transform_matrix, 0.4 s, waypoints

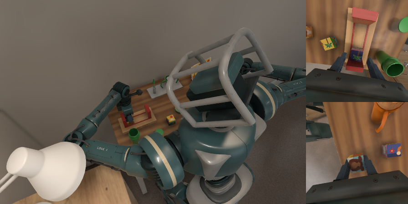R 238 -372 70, -2 23 -97, 99 -15 -6, 39. L 431 168 95, 1 -1 -100, -97 23 -1, 62. Base. Camera -166 327 969, 54 -28 -79, -53 -85 -6
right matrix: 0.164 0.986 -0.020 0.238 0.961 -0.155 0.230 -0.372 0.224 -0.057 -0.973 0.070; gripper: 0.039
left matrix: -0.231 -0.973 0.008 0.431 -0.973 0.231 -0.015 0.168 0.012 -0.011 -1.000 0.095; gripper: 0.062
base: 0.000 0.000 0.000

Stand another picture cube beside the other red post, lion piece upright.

right matrix: 0.354 0.895 -0.272 0.257 0.890 -0.232 0.393 -0.278 0.288 -0.381 -0.878 0.136; gripper: 0.034
left matrix: -0.747 -0.652 0.129 0.398 -0.663 0.743 -0.087 0.085 -0.039 -0.151 -0.988 0.161; gripper: 0.068
